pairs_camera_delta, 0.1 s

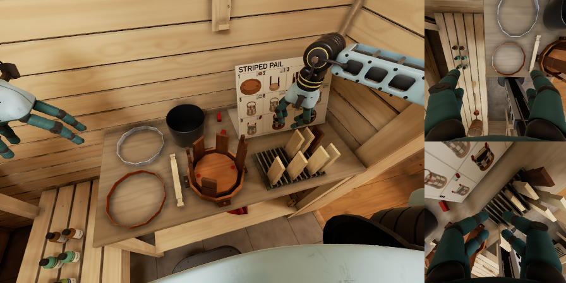R 253 -72 585, 0 59 81, 86 41 -29, 21, tips 19 -18 131, 19 19 131, -19 19 131, -19 -19 131. L -355 -5 380, 0 58 81, 96 -22 15, 112, tips 19 66 131, 19 -66 131, -19 -66 131, -19 66 131. Base. Head -15 54. Camera 1460, 0 -58 -81

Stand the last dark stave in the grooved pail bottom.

R: position x=+78 y=+6 z=+18 rotation rx=+0.2 ry=-15.3 rz=-21.3 thumb thumb_x=+0 thumb_y=+0 thumb_z=+0 index index_x=+0 index_y=+0 index_z=+0 middle middle_x=+0 middle_y=+0 middle_z=+0 ring ring_x=+0 ring_y=+0 ring_z=+0 | L: position x=+0 y=+0 z=+0 | base forward=+0 left=+0 turn_left=+0.0
